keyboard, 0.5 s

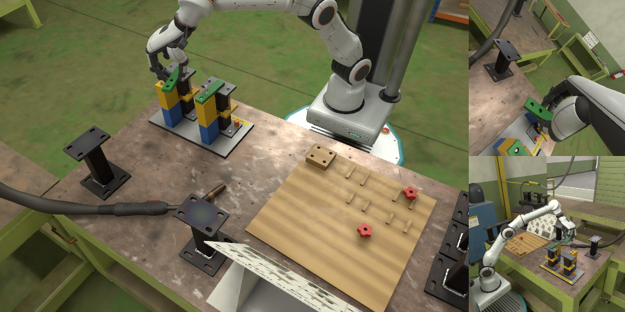R -222 699 944, 9 99 9, -95 6 29, 23, tips 21 46 175, 34 91 177, 9 91 177, -14 60 80, -31 59 72. Base. Camera 981, -4 76 65, 100 5 0

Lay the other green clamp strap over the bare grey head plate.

> a30 r1 w89 i1 e14 j3 x15 thumb -2 0 0 index 0 -1 -1
